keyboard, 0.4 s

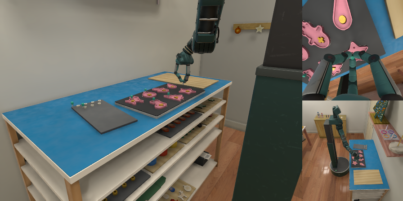R 186 253 1034, 0 100 -1, 98 0 -22, 7, tips 0 -12 152, 9 5 152, -11 6 152. Base. Camera 1115, 0 34 94, 100 1 0

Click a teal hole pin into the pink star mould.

> d5 f17 w2 x7
